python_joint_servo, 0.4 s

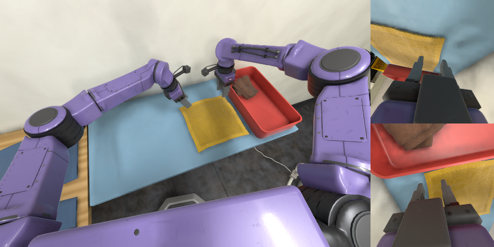R joints 109 32 49 70 -41 -88 134, 602 -282 842, -5 -11 -99, -98 -18 7, 44. L joints 83 11 90 68 82 71 -49, 565 -95 846, 1 -50 -87, 99 14 -7, 45. Torso joints 678. Base. Head -10 58. Camera 118 -12 1380, 52 -9 -85, -17 -99 0
right.servo_j([1.902, 0.559, 0.859, 1.228, -0.722, -1.537, 2.338])
right.gripper.move(0.044)
left.servo_j([1.442, 0.194, 1.564, 1.187, 1.425, 1.245, -0.854])
left.gripper.move(0.045)
torso.move(0.678)
base.move(0.000, 0.000, 0.000)
head.move(-0.173, 1.014)

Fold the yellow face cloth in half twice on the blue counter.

right.servo_j([1.884, 0.555, 0.856, 1.220, -0.733, -1.517, 2.329])
left.servo_j([1.438, 0.173, 1.547, 1.159, 1.415, 1.249, -0.852])
